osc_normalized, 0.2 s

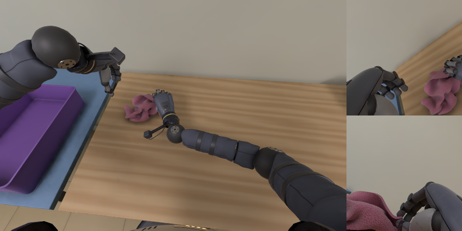R 616 78 888, 76 28 -58, 54 20 82, 0, tips 15 42 123, 21 57 125, 4 56 124, -13 54 122, -28 55 109. L 513 196 1068, 5 0 -100, -100 5 -5, 55, tips 15 -12 125, 21 -81 126, 4 -82 126, -13 -82 122, -27 -85 109. Base. Head 0 53. Camera 125 0 1409, 61 0 -80, 0 -100 0

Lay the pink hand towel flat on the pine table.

[0.000, 0.000, 0.000, 0.000, 0.000, 0.000, 1.00, 0.004, 0.036, -0.025, -0.002, -0.021, -0.009, 0.005, -0.011, -0.007, 0.000, -0.007, 0.000, -0.001, -0.008, 0.000, 0.000, 0.000, 0.000, 0.000, 0.000, 0.000, -0.15, 0.000, 0.000, 0.000, 0.000, 0.000, 0.000, 0.000, 0.000, 0.000, 0.000, 0.000, 0.000, 0.000, 0.000, 0.000, 0.000, 0.000, 0.000, 0.000, 0.000]
